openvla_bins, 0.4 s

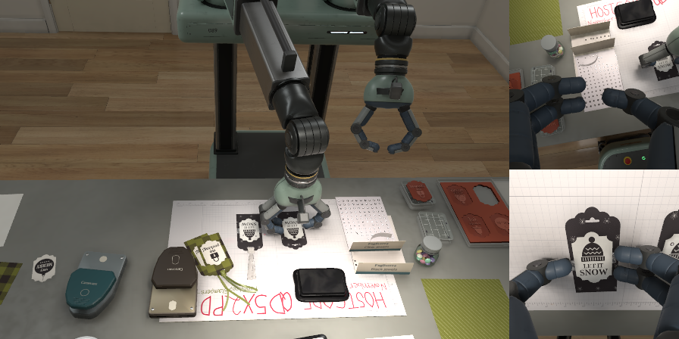R 77 121 893, -4 72 69, -99 4 -10, 41, tips 0 -31 130, 12 27 131, -12 27 131. L 248 -32 835, -5 99 15, -98 -7 18, 15, tips 0 17 130, 12 -16 131, -12 -16 131. Camera 703, 4 -73 -69

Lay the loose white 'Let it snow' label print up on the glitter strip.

128 122 123 127 128 128 88 128 128 128 128 128 128 128 128 128 128 128 128 128 128 128 31 128 128 128 128 128 128 128 128 128
